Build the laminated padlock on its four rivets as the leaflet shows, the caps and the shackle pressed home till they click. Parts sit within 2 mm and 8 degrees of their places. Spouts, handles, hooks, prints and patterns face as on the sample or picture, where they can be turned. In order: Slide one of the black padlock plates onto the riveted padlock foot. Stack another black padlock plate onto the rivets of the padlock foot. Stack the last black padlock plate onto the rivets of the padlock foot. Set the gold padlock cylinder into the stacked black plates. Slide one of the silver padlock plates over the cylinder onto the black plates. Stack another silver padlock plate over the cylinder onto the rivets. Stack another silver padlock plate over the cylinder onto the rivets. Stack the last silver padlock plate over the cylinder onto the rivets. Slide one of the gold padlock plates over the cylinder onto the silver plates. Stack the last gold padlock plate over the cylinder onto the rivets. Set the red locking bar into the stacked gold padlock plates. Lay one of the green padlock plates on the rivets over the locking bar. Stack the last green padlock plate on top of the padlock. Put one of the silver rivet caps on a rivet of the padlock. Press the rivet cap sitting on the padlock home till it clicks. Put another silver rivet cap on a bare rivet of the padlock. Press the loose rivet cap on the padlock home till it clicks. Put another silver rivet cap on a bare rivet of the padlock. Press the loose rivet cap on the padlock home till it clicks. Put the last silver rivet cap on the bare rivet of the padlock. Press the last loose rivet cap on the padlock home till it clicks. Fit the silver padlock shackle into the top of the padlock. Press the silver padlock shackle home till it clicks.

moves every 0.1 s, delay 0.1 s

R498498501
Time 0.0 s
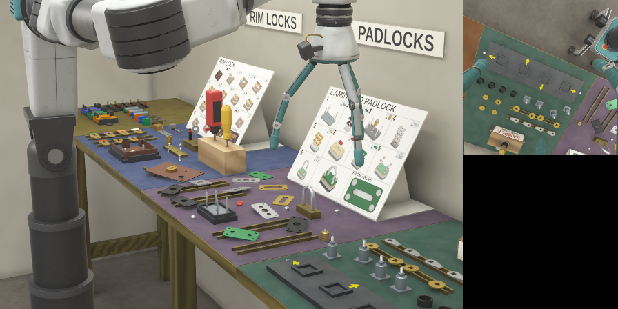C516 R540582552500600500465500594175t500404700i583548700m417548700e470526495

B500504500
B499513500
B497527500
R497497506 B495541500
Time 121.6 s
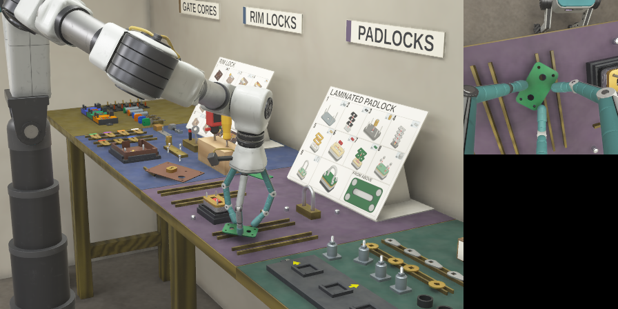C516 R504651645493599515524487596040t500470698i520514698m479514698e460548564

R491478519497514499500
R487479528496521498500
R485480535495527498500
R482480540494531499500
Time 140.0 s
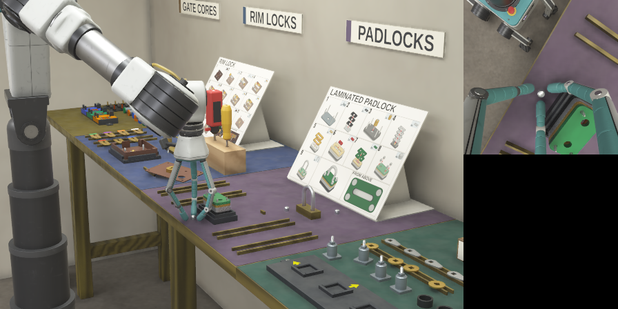C516 R474656673500600500589500546023t500483700i516509699m485509700e467569584

Ri496498500m503498500
Rt500504499i496497499m505497499
R499499501t500508497i491495496m510494496
Rt500499500i499499500m500501500
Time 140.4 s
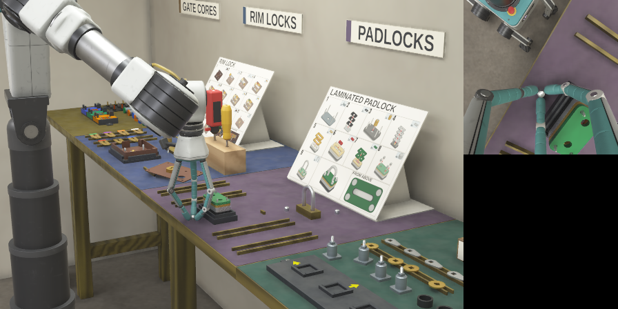C516 R474656673500600500589500546011t500489700i511506699m490506699e467569584

Rm499501501
hold
hold
Rt500505500i500501500m505497500
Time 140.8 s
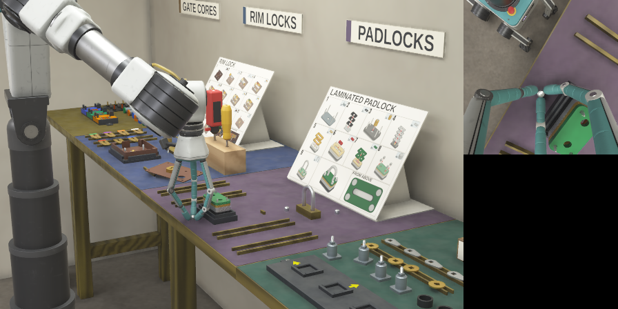C516 R474656673500600500589500546011t500488700i511506699m490506700e467569584

hold
Rt500501500i498499500m502499499
Rt500503498i491494497m507496496
Rt500507497i488492495m511494495
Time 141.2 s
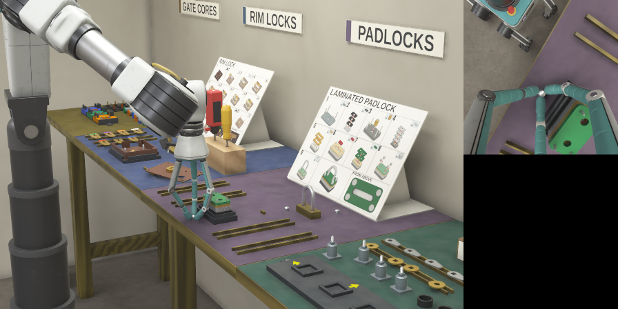C516 R474656673500600500589500546009t500490700i511506700m491505700e467569584

Ri490494496
Ri490495496m510496496
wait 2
R499497501m510495496
R499494501
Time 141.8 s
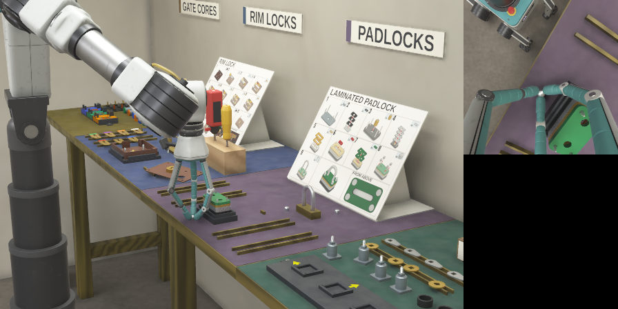C516 R474656673500600500589500546007t500490699i510505699m492505699e467569584

R499491501
R499489501
R499484501
R501478504
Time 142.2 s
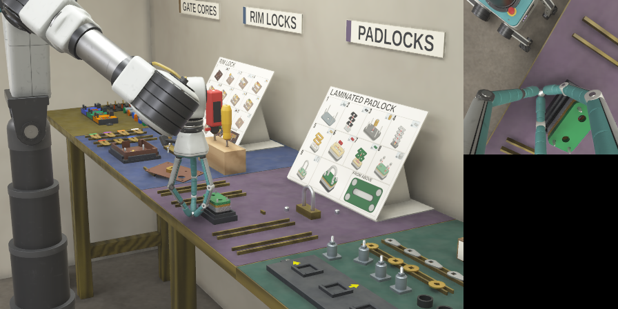C516 R474653674500600500589500546007t500490699i510505699m492505699e467568583

R507471510
R513466518500501500500
R517464523
R518466524
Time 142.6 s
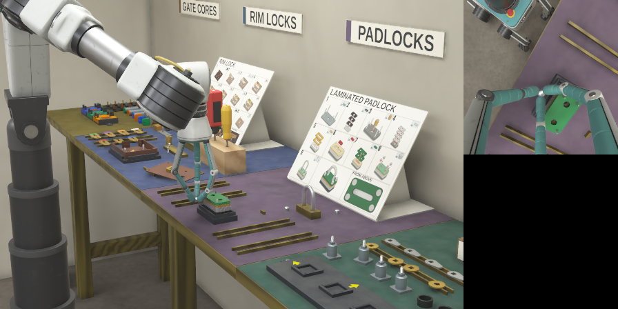C516 R478642678500600501589500546007t500490699i510505699m492505699e472565587

R514483519
R509500512500501500500
R503509506i490496496
hold
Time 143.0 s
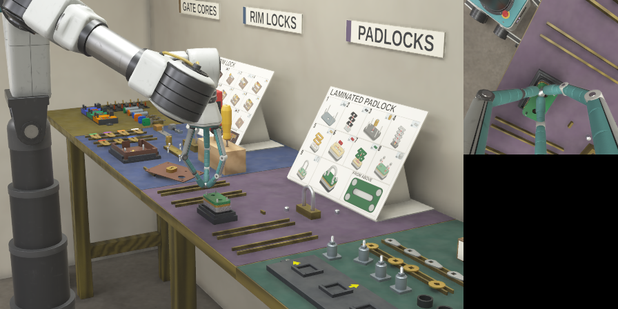C516 R482640683500600500589500545007t500491699i510505699m492505699e475565592

hold
hold
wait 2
R498501500499500499500
R497502500499500498500m510496496
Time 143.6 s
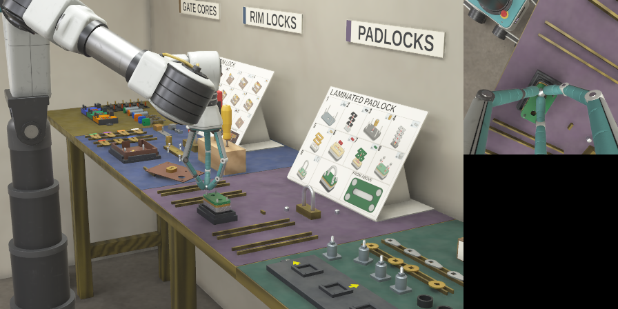C516 R482640683500600500589500545007t500491699i510505699m492505699e474566592

R497504500e500498499
R498505501
R499505501
R499505501
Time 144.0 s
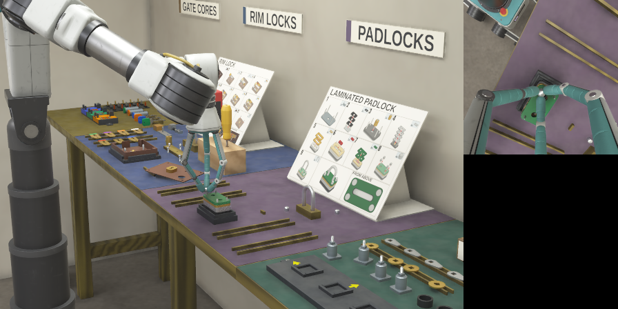C516 R482642683501600500589499545007t500491699i510505699m492505699e475566592

hold
hold
hold
Rt500505498i492496497m508497497
Rt500502499i497499499m503499499
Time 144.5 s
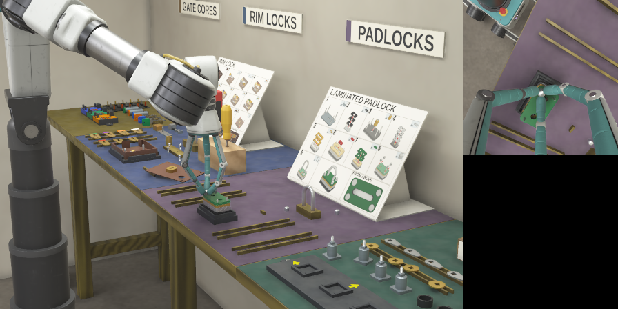C516 R482643683501600500589499545007t500491699i510506699m492505699e474566593

Rt500499500i501500500m499500500
Rt500498500i501501500m499500500
Rt500498500i501501500m499501500
Rt500498500i502501500m498501500
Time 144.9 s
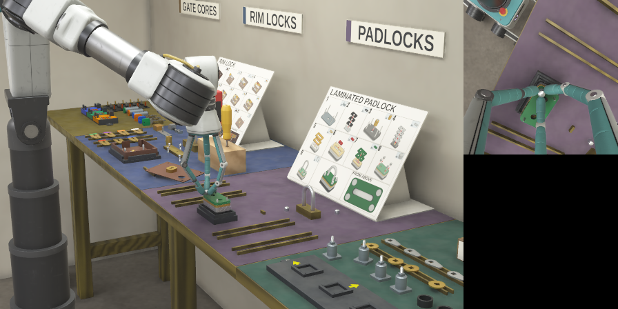C516 R482643683501600500589499545011t500489699i511506699m490506700e474566593

Rt500497500i503501500m497502500
Rt500497500i502501500
hold
hold
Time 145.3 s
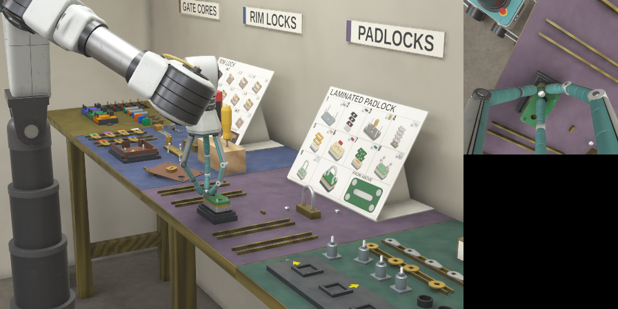C516 R482643683501600500589499545018t500485699i514508699m487508700e474566593

R499498500
R499492500
R499486500t500502500i498499500m503498500
R499487501t500504500i496498500m505497500
Rt500504500i496498500
